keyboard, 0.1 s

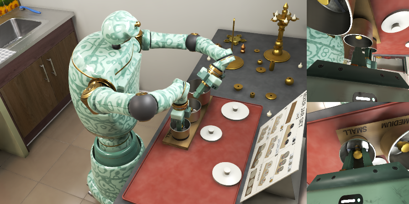R 33 984 1009, -1 100 -1, 37 1 93, 25. L 117 911 1134, -63 72 -30, 43 0 -90, 0. Base. Camera 1061, -6 63 77, 100 9 0

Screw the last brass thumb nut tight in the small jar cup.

R> q2 x25
